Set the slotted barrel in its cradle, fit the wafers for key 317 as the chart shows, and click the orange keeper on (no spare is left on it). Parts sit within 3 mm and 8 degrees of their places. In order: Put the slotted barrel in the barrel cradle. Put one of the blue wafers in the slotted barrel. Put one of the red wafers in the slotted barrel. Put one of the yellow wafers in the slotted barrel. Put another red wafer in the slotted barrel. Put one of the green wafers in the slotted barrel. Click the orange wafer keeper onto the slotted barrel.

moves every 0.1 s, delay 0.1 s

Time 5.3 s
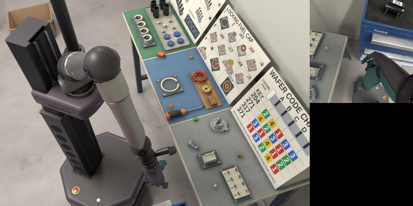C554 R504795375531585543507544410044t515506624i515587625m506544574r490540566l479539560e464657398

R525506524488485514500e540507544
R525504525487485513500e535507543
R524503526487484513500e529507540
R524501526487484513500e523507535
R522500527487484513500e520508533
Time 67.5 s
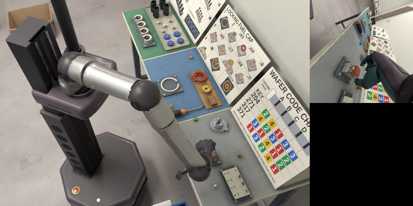C554 R552802400554582520475492597029t515516624i515577626m506544573r490541564l478540557e489693397

R476455505r500500502e482454504
R470456506r500499501
R471463505r500499501l501500501
R477472505
R486484503
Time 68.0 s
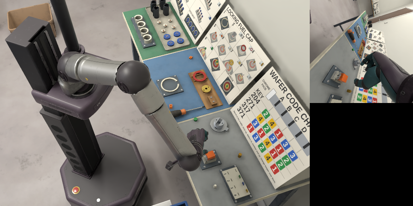C554 R543785402554582520475493597032t515514624i515579626m507543574r490540566l478539559e481674399

hold
hold
R499499500
hold
hold
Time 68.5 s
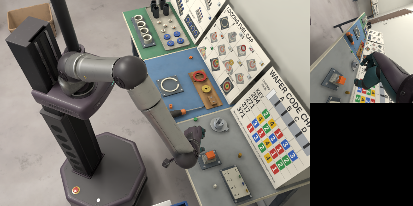C554 R539781403554582520475492597032t515514624i515579626m507543574r490540566l479539560e479670400

hold
R499499500
hold
hold
hold
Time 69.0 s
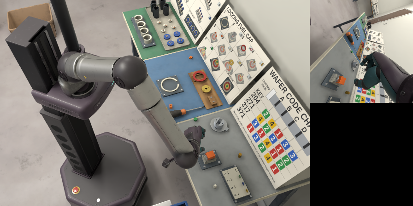C554 R539781403554582521475492597032t515514624i515579626m507543574r490540566l479539560e479670400

done
